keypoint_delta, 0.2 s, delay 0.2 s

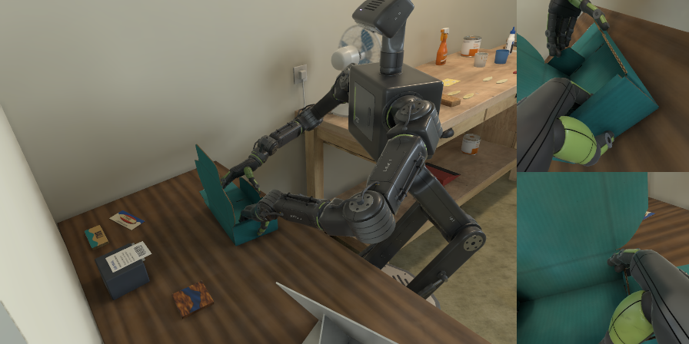R -139 707 1116, -8 64 -76, -99 -12 0, 96, tips 15 -23 117, 21 117 118, 5 116 119, -13 118 115, -29 114 95. L -72 751 943, -14 99 8, 43 14 -89, 4, tips 15 -41 122, 21 -59 125, 5 -59 125, -12 -61 121, -28 -61 109. Base. Camera 778, -5 49 87, 100 10 0

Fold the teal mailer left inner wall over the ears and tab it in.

R500501501501499498500501499t500502501i500500500m488505497r511488504l500500500 L532508518440482470445484463t502487495i500510496m499508496r500501499l500501500 B500500500
